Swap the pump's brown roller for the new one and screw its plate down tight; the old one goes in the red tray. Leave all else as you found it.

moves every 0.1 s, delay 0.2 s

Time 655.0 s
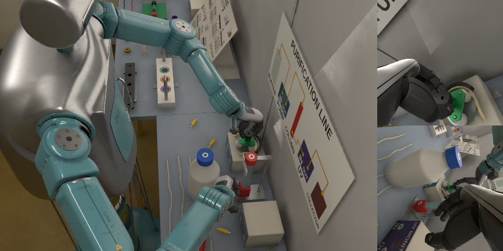C551 R534744381547588500499500600035t515521625i521572626m504571625e476677301 L552752450500600500405500470022t516472624i521434626m504435625e491691505

L499500499499549501500m501505498e500476518
L499500500499540500500
L499500500500534500500
L500500500500532500500
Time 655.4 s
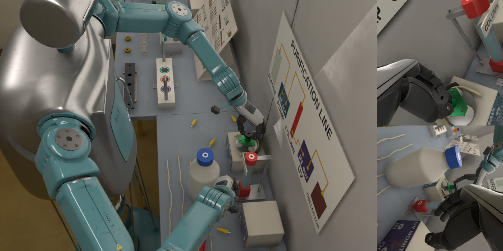C551 R535744381547588500499500600035t515521625i521572626m504571625e476677301 L552752450500600501411499546022t515471624i521434626m504435625e489682517

L500500500500531500500
L500500500500531500500
L500500500500532500500e502519484
L500500500500527500500
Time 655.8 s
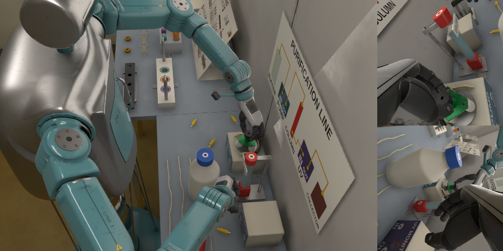C551 R534744381547588500499500600035t515521625i521572626m504571625e476677301 L552752451500600500441500581022t515471624i521434626m504435625e490679517

L499500500500515500500e501511489
hold
L500500500500501500500
hold
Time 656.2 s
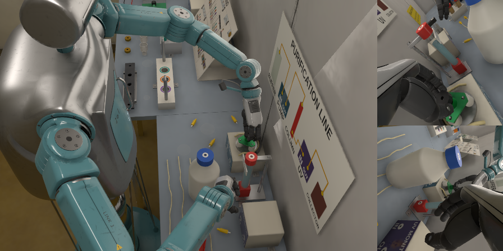C551 R535743381547588500499500600035t515521625i521572626m504571625e476677301 L552752451500600500472500596022t515472624i521434626m504436625e491685511

hold
Lt501488497i500509498m500504499
L500500500501497500500t500495499i500504499m500502499
L500500500501485500500t500501500i500499500m500499500
L499500500500473500500t500501500
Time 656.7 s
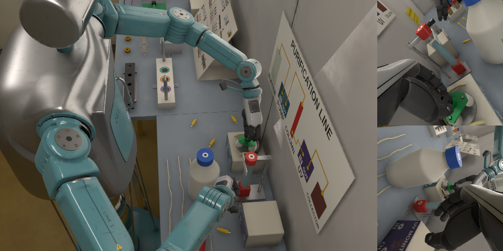C551 R534744381547588500499500600035t515521625i521572626m504571625e476677301 L552752451500600500474500596022t515472624i521434626m504436625e490686511

L499500500500467500500t500501500i499498500m500498500
L499500500500466500500t501502500i500498500m500498500
L500500499499465500500t501505500i500495500m500495500e497499507
L500500499499465500500m500495500
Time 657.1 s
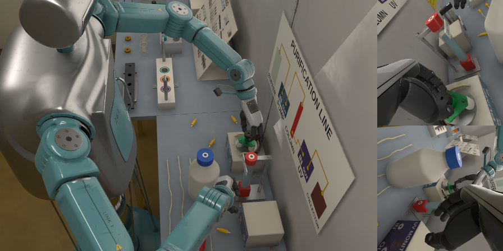C551 R534744381547588500499500600035t515521625i521572626m504571625e476677301 L552752451500600501445499583026t515474624i521432626m504433626e489683516

L500500499500463500500t500503500i500497500
L501499500500455500500m500499500
L502500500500447500500i500501500
L502500499500443499500e507518466
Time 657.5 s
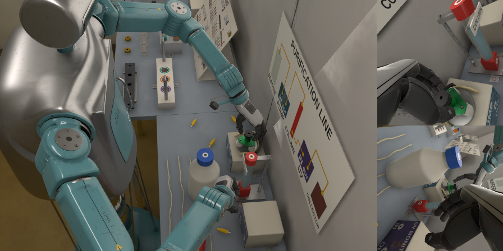C551 R534743381547588500499500600035t515521625i521572626m504571625e476677301 L552752450499600501411499546036t516478624i521427626m504428626e488684517

L502500499500442499500
L501500500501442499500
L500500500501442500500e509508444
L500500500500442501500
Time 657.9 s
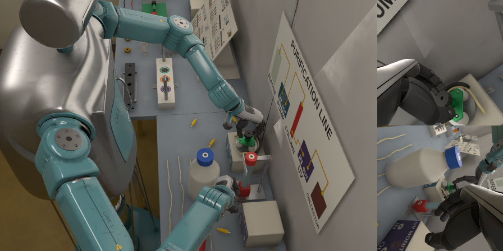C551 R534743381547588500499500600035t515521625i521572626m504571625e476677301 L553752450500600499405500470035t516478624i521428626m504428626e490692505

L500500500500449501500e506495445
L498501499501470501500
L499500500501489500500
hold
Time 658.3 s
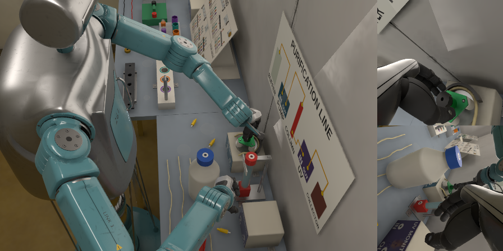C551 R534744381547588500499500600035t515521625i521572626m504571625e476677301 L553752450500600499455499411035t516478624i521428626m504428626e493694482

L500500500
Lt500499500i500503500m500502500
Lt500495500i500507500m500506500
L500500500500501500500
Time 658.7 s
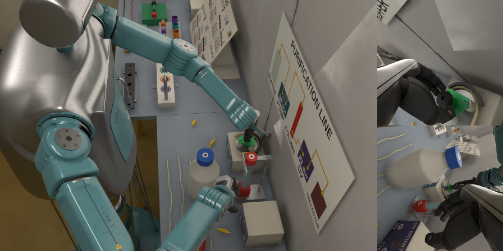C551 R534743381547588500499500600035t515521625i521572626m504571625e476677301 L553752451500600500464500407035t516478624i521428626m504428626e493693479

Lt499495500i500507500m500506500
L500500500500501500500t499495500i500502499m500506500
L500500500500501500500t499500500m500506500
L500500499500502500500t500495499i500507498m500502499
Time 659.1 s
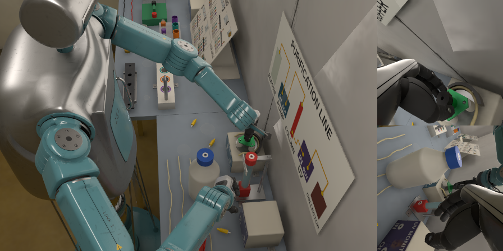C551 R534744381547588500499500600035t515521625i521572626m504571625e476677301 L553752450500600500463500407026t516474625i521434626m504434626e493693479

L500500499500517500500t501490498i499511498m500503498
L500500499500539500500t501486496i499512497
L499500500500553500500m501504498e497496557
L499500500500557500500t501488497
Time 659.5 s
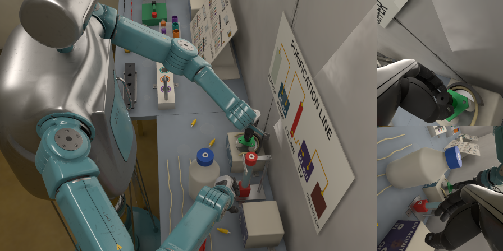C551 R534744381547588500499500600035t515521625i521572626m504571625e476677301 L553752450500600500454500411024t515473625i521435626m504435626e493693482

L499500500500557501500t501487497i500511497m501505498
L498500500500557501500t501485496i500512497e490486547
L498500500499557500500
L498500500499556501500i499513496
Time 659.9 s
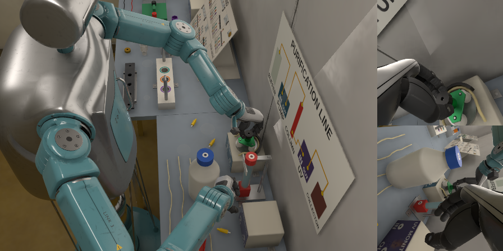C551 R535744381547588500499500600035t515521625i521572626m504571625e476677301 L553752450500600501408500460023t516473624i521435626m504435626e491691504

L499500500499549501500m500506498e500476518
L499500501499540500500
L499500501499533500500
L500500501500531501500
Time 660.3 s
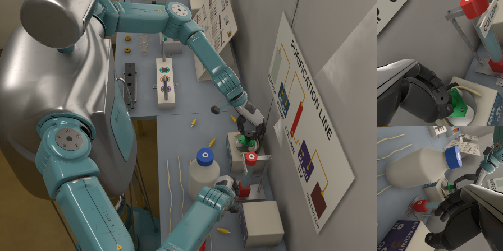C551 R535744381547588500499500600035t515521625i521572626m504571625e476677301 L552752450500600501411499546022t515472624i522435626m504435626e489683517

L501500501500531501500
L501500501500531500500
L501500501500532500500e501518484
L500500501500527500500
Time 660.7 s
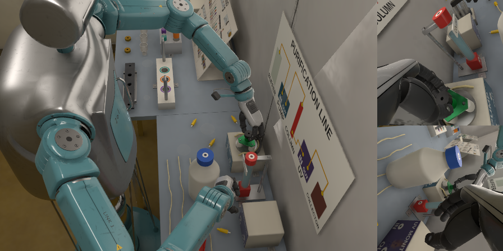C551 R535744381547588500499500600035t515521625i521572626m504571625e476677301 L552752450500600501437500578022t515472624i522435626m504435626e490680516

hold
L500500500500504500500
hold
hold
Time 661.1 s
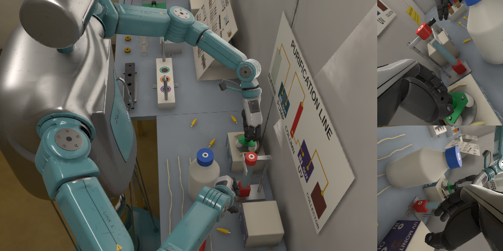C551 R535744381547588500499500600035t515521625i521572626m504571625e476677301 L552752450500600500473500596022t516472624i522436626m504436626e491685511

Lt501488497i499510497m500504498
L500500501501497500500t500495499i499504499m500502499
L500500501501485500500t500501500i500499500m500499500
L500500501500472500500t500501500i500499500m500499500
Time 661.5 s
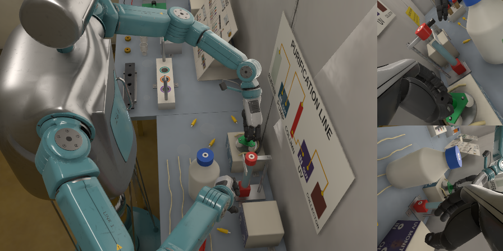C551 R534744381547588500499500600035t515521625i521572626m504571625e476677301 L552752450500600500473500596022t516473624i522436626m504436625e491685511

L500500501500466500500t501502500i500498500m500498500e494494517
L499500500500465500500t501502500i500498500m500498500
L500500499500465500500t500505500i500495500m500495500
L501500500499464500500t500504500i499494499m500494499
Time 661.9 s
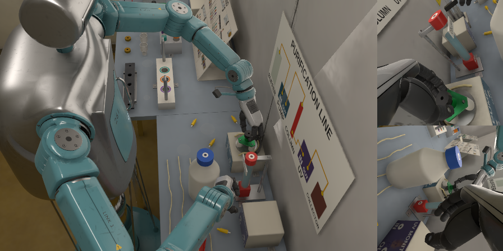C551 R534744381547588500499500600035t515521625i521572626m504571625e476677301 L552752451499600501439499579027t515474624i522433626m504433626e489683516

L500501499499460500500
L501500499500453499500t500501500i499498499m501498500
L502499499500446499500i500501500m501500500
L502499499500443499500
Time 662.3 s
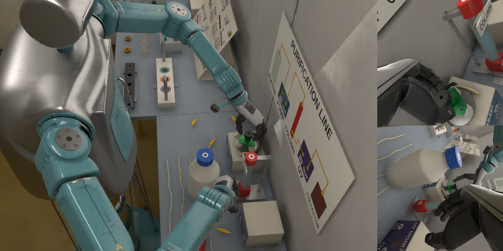C551 R534743381547588500499500600035t515521625i521572626m504571625e476677301 L552752451499600500410499543036t515478624i521427625m504427625e488685517

L501500499500442500500m500501500e510515455
L501500500501442500500
L501500500501442500500
L500500499501442501500e506502437
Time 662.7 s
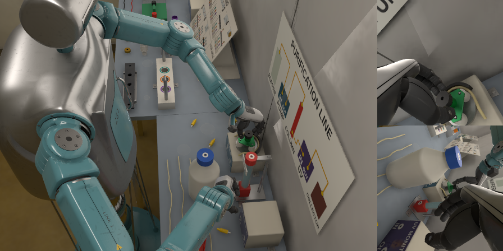C551 R534744381547588500499500600035t515521625i521572626m504571625e476677301 L553752450500600499410500457036t515479624i521428625m504428625e490693504

L498501499500452501500e506493448
L498500499501474500500
L499500500501492500500
hold
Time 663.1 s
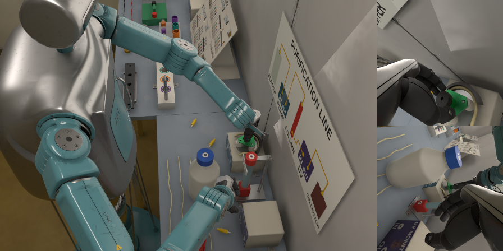C551 R535743381547588500499500600035t515521625i521572626m504571625e476677301 L553752450500600499461500408036t515479624i521428625m504428625e493694481

hold
Lt500498500i500502500m500502500
L500500500500501500500t500495500i500505500m500505500
Li500505500
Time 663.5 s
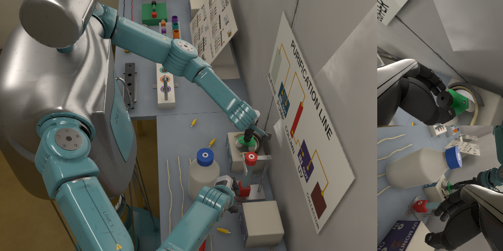C551 R534744381547588500499500600035t515521625i521572626m504571625e476677301 L553752450500600500463500407036t515479624i521428625m504428625e493693479

L500501501500501500500t500496500i500505500m500505500
Lt500496500i500505500m500505500
L500500500500505500500t500501500i500501500m500505500
L500500499500524500500m500505500
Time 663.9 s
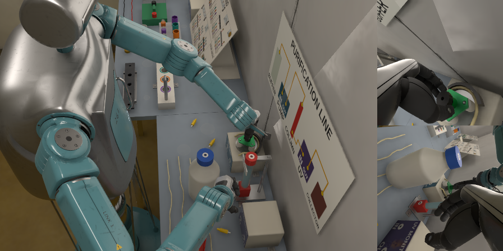C551 R534743381547588500499500600035t515521625i521572626m504571625e476677301 L553752450500600500462500407027t516474624i521433626m504433625e493693479

L500501500500544500500t500494499i500505499m500501499
L499500500500555500500t500488497i499509497m500503498e495496557
L499500499499557501500t501484496i499511497m500503498
L499500499500557501500t501484496i499511497m500504498
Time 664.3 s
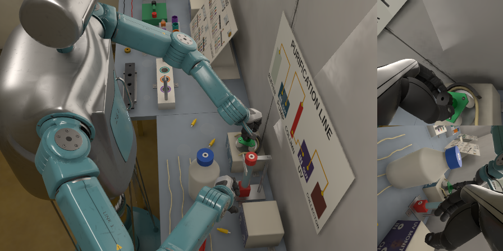C551 R534744381547588500499500600035t515521625i521572626m504571625e476677301 L553752451500600500435501424025t516475624i521434626m504436626e492694489

L499500500500557500500e491485545
L499500500499556500500t500486496
L499500500499554501500e496478527
L499500500499547501500m501505498e502477514
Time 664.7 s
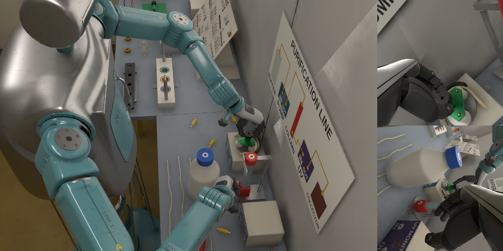C551 R534744381547588500499500600035t515521625i521572626m504571625e476677301 L552752450500600501400500497022t516472624i521434626m504436625e489689510

L499500500499538500500
L500500500500532500500
L500500501500531500500
L500500501500532500500
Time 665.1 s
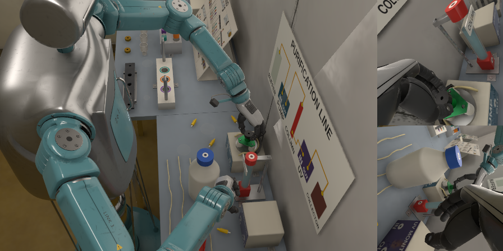C551 R535744381547588500499500600035t515521625i521572626m504571625e476677301 L552752450500600500420500560022t515471624i521434626m504435625e489681518

L500500501500533500500
L500500500500532500500
L500500500500523500500e503513484
hold
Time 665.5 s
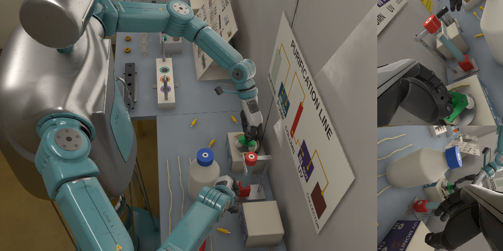C551 R534744381547588500499500600035t515521625i521572626m504571625e476677301 L552752451500600500460500592022t515472624i521434626m504435625e490682515

hold
hold
Lt501492498i500507498m500503499
L500500500500497500500t500499500i500501500m500501500
L500500500500486500500t500501500i500499500m500499500
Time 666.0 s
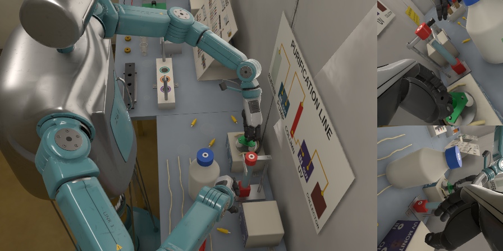C551 R534743381547588500499500600035t515521625i521572626m504571625e476677301 L552752451500600500473500596022t515472624i521435626m504436625e491685511

L500500501501473500500t500501500i500498500m500498500
L499500501500466500500t500501500i500498500m500497500
L499500500500466500500t500502500i500498500m500497500e496492512
L500500499499466500500t500504500i499495500m500495500
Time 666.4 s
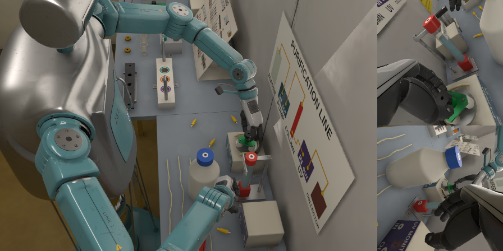C551 R534743381547588500499500600035t515521625i521572626m504571625e476677301 L552752451500600501450499586026t515474624i522432626m504433625e490684515

L500500499499466500500i499495499
L500500499500462500500i500497499
L501500499500455500500
L502500499500448500500t500501500i500501500e504518478
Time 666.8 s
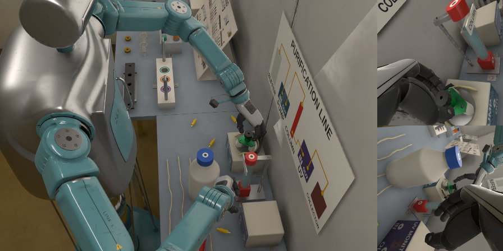C551 R534744381547588500499500600035t515521625i521572626m504571625e476677301 L552752451500600500415499553034t515477624i521427625m504429625e488683518

L502499500500443499500
L502499499500442499500
L501500499500442500500e510512449
L500500500501442500500
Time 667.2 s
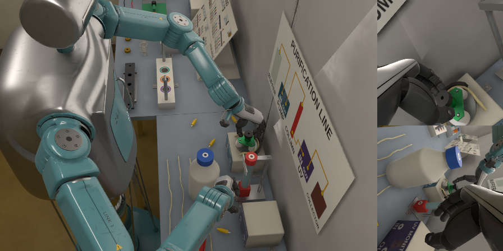C551 R534744381547588500499500600035t515521625i521572626m504571625e476677301 L552752450499600500400499491035t515478624i521428625m504428625e489690510

L500500500501442500500
L499501500501449501500e506497444
L498501499500469501500
hold
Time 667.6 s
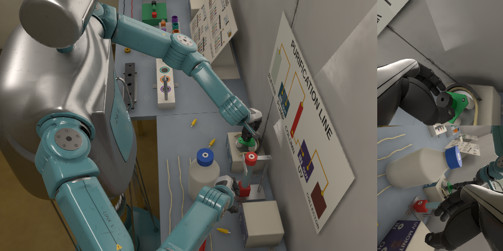C551 R534744381547588500499500600035t515521625i521572626m504571625e476677301 L553752450501600499447500415035t515478624i521428625m504428625e492694488

hold
hold
Lt500499500m500501500
Lt500496500i500504500m500505500
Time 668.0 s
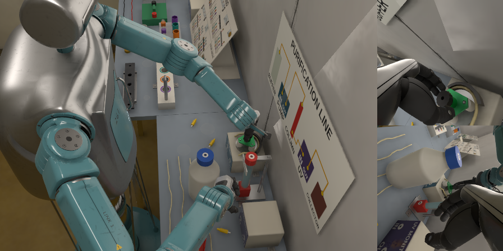C551 R534743381547588500499500600035t515521625i521572626m504571625e476677301 L553752450500600499463500407035t515478624i521428625m504428625e493693479

L500500500501501500500
Lt500496500i500504500m500505500
L500500500500501500500t500496500i500504500m500505500
L501500500500505500500i500504500m500505500
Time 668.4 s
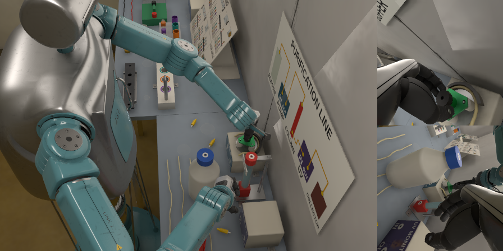C551 R534744381547588500499500600035t515521625i521572626m504571625e476677301 L553752450500600500462500407029t515475624i521431625m504432625e493693479

L501500500500524500500t500501500i501500500m501500500
L500500500500544500500t501495499i500503499m500501499e498498548
L499501500500555501500t501488497i500506498m500503498
L499501500500557501500t501484496i499509498m500505498
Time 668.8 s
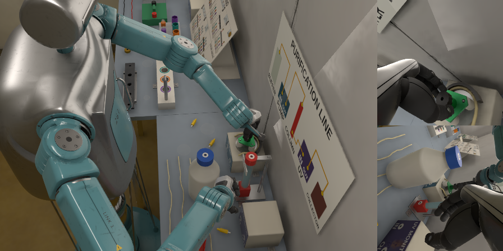C551 R534744381547588500499500600035t515521625i521572626m504571625e476677301 L553752450500600500442501418026t515474624i521433625m504434626e493693484

L499500500499557500500t500486496e491488552
L499500501499557500500t500486496i499509497m501506498
L499500501499556500500
L499500501500554501500t499487496i500510497e496478526
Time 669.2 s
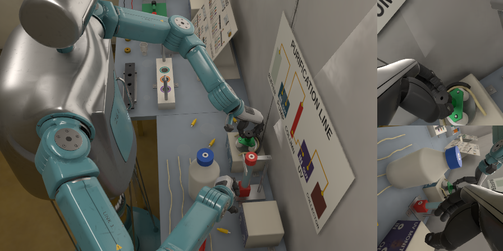C551 R534744381547588500499500600035t515521625i521572626m504571625e476677301 L552752450500600501403500476022t516471624i521434625m504435625e491690506

L500500500500546501500e503474513
L500500500499537500500
L500500501499532500500
L500500501500531500500
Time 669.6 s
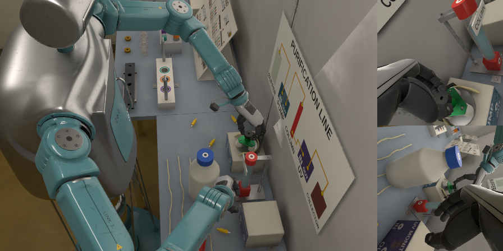C551 R535744381547588500499500600035t515521625i521572626m504571625e476677301 L552752450500600501413499549022t515471624i522434625m504434625e489681517

L501500501500531500500
L501500501500531500500
L501499501500532500500e501520484
L500499500500525500500
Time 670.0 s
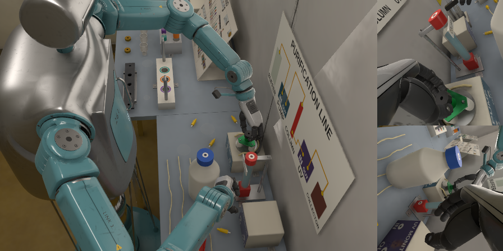C551 R534743381547588500499500600035t515521625i521572626m504571625e476677301 L552752451500600500448500585022t515471624i522434625m504434625e490679516

L500500500
L500500500500503500500t500489497i499507498m500505498
Lt500491498i499505499m500504499
hold
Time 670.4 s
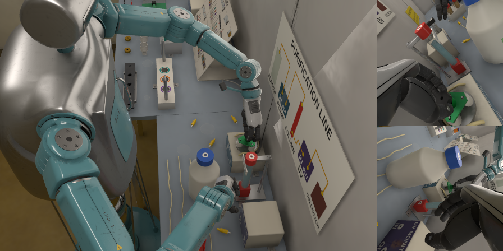C551 R535744381547588500499500600035t515521625i521572626m504571625e476677301 L552752451500600500473500596022t515472624i522435625m504435625e491685511

Lt500494499i500504499m500503499
Lt500498500i500501500m500501500
L500500500500497500500t500500499i500499500m500499500
L501500501501484500500t500501500m500498500
L500500501501472500500t500501500i500498500m500498500
L500500500500466499500t500502500i500498500m500497500e494492517
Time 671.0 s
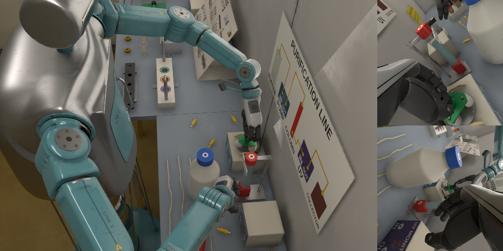C551 R534744381547588500499500600035t515521625i521572626m504571625e476677301 L552752451500600500469500595025t515473624i522433625m504434625e491685511

L499500499499466500500t500503500i500497500m500497500
L500500499499466500500
L500500499500466500500m500498500
L500500499500462500500t500502500
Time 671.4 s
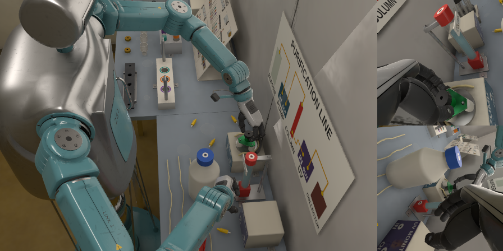C551 R534743381547588500499500600035t515521625i521572626m504571625e476677301 L552752451500600501430499571030t515476624i522430625m504430625e489682517

L501499499500454500500
L502500500500447499500i499499500m500499500
L502500499500443499500
L501500499500442499500e510515456
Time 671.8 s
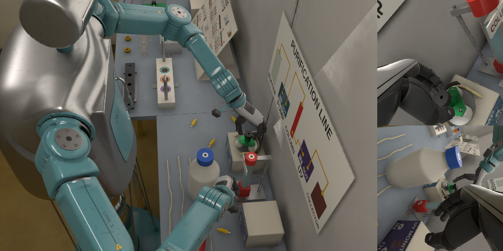C551 R534744381547588500499500600035t515521625i521572626m504571625e476677301 L552752451499600501402499519034t515477624i522429625m504429625e488686516

L501500500500442500500
L501500500501442500500
L500501500501442501500
L499501499501450500500e506494446
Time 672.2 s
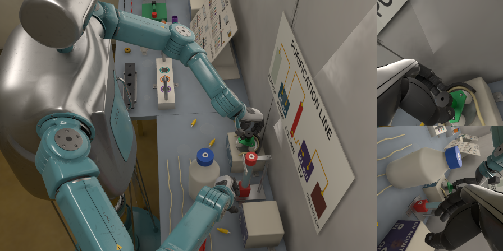C551 R534744381547588500499500600035t515521625i521572626m504571625e476677301 L553752450500600499413500450035t515478624i521428625m504428625e491693499

L498501499501472500500
L500499501501491500500
L500500501
hold
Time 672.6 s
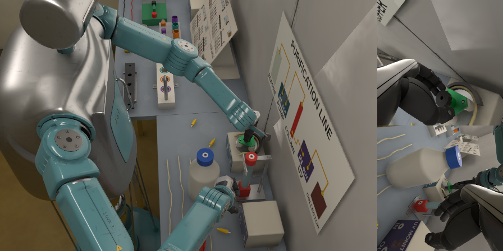C551 R535744381547588500499500600035t515521625i521572626m504571625e476678301 L553752450500600500462500407035t515478624i521428625m504428625e494693479

Lt500499500i500501500m500502500
Lt500496500i500505500m500505500
hold
L499500500499501500500i500505500m500505500
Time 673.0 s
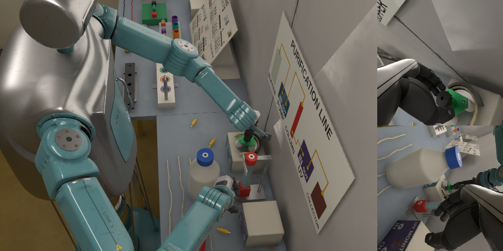C551 R534743381547588500499500600035t515521625i521572626m504571625e476677301 L553752450500600501463501407034t515477624i521429625m504429625e494693479

Lt500497500i500505500m500505500
Li501500500m500505500
L500500500500502500500t500499500i500502499m500501499
L500500499500520500500t501494499i500505499m500502499
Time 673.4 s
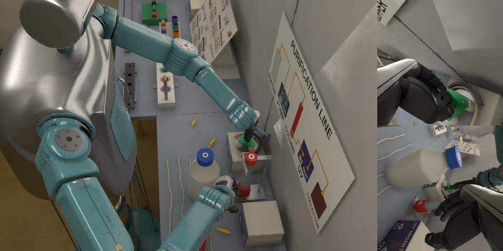C551 R534744381547588500499500600035t515521625i521572626m504571625e476677301 L553752450500600500462500407025t515474624i521433626m504434626e494693480

L500501499500541500500t501490498i499508498m501503498
L499500500500554500500e496496555
L499500500500557500500t501490497i500508497m501504498
L499500500500557500500t500488497i500509498m500505499
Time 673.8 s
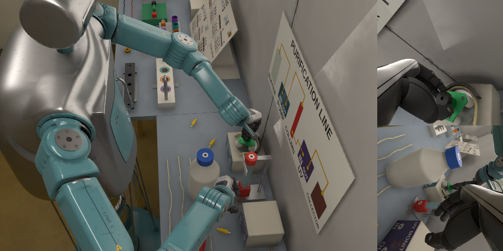C551 R534743381547588500499500600035t515521625i521572626m504571625e476677301 L553752450500600500430500428024t515473624i521434625m504435625e493694488

L499500499500557501500t500487496i500510497m500505498e490486546
L499500500499556501500
L499501500499555501500e496478528
L499500499499548500500
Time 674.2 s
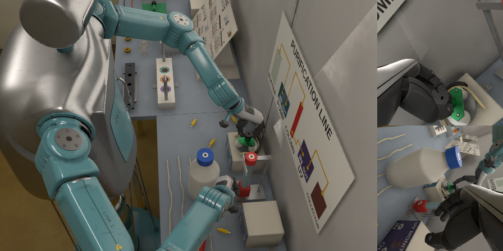C551 R534744381547588500499500600035t515521625i521572626m504571625e476677301 L552752450500600501400500503023t516472624i521434625m504435625e490689510

L499500500499539500500e504478507
L499500500500533500500
L500500500500531500500
L500500500500531501500
